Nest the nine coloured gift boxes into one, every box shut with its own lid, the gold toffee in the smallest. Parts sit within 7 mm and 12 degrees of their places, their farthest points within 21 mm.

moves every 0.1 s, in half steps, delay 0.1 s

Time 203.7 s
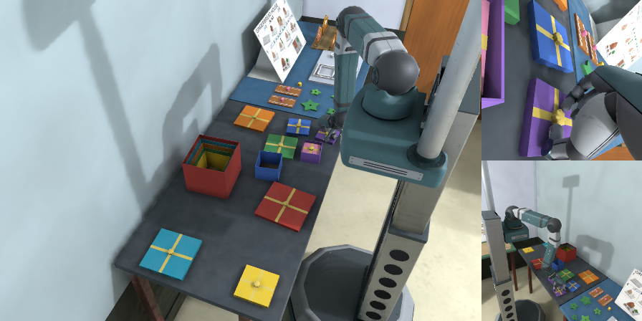C545 R582800581527594520450496587013t517526606i517565608m506544575e584664563

Rt501504500i501495500
Ri501495500
Rt500504500i500501500
Rt500500499i500499499m500500499
Rt500502499i500497498m500500497
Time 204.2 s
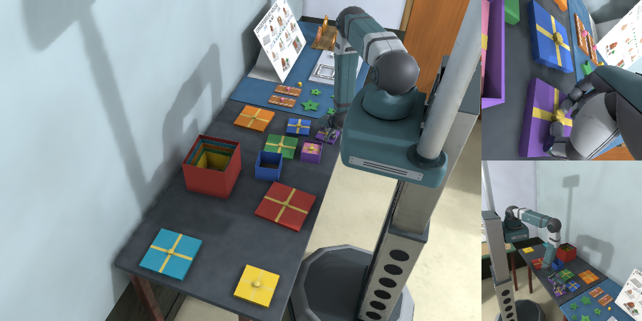C545 R582800581527594520450496587007t517530607i518561608m506544575e584664563

Ri501495498
Rt500503499i501495498m500500497
R500498500t500501499i500497499m500500497
R497488497i500497499m500500497
R493472493m500500497
R487454482500496500500
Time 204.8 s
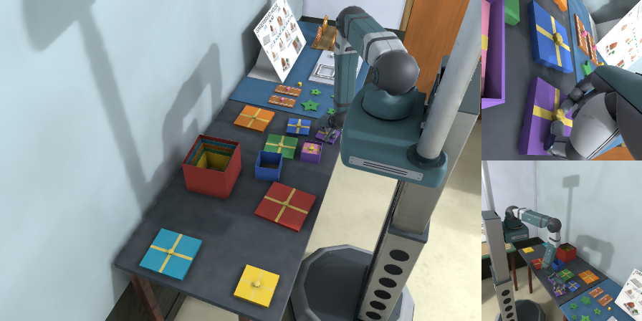C545 R582799581526594520450496587006t518531606i518560608m507544570e584663563

R477444469500494500500
R467438455499490501500
R457438441499488501500
R447456430500484503500i501496499m500500499
R443478422500480503500t500502499i501496498
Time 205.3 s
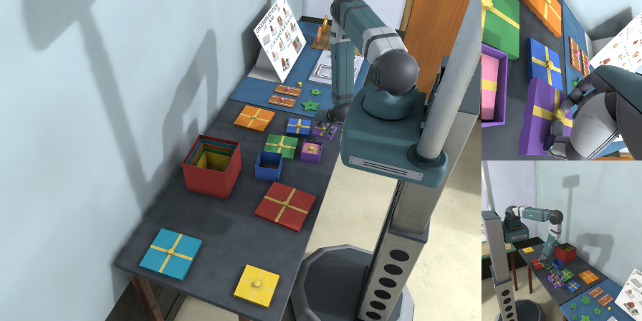C545 R574784570523595522443495582006t518531606i518560608m507544568e574649561

R445496425499480501500i501495498m500501498
R452506436499480501500t500503499m500500497
R462512453499484501500t500502499
R475512466499490501500t499500500i500497499m500500499
R485508484m500500501
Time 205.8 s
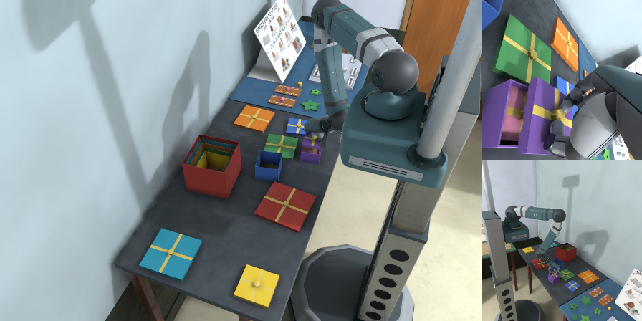C545 R563783555519595524431495572006t518531606i518560608m507544565e562653557

R493502493499498501500m500500502
Rm500500503
R500500500
R500500500501500501500
R501500499506498503500
